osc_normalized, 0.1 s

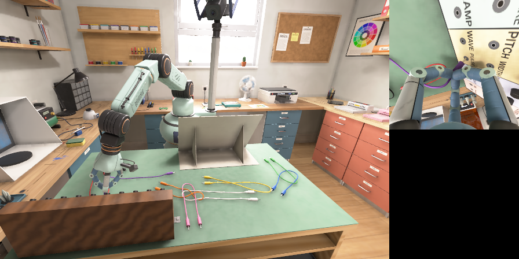R 602 -324 903, 7 -26 -96, 68 -69 24, 1, tips 0 -10 133, 5 2 130, -6 7 134. Base. Camera 1141 -75 1339, -92 12 -38, 13 99 1

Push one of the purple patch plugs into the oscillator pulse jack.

[-0.004, -0.008, -0.007, 0.000, 0.000, 0.000, 1.00, 0.000, 0.000, 0.000, 0.000, 0.000, 0.000, 0.000, 0.000, 0.000, 0.000, 0.000, 0.000]
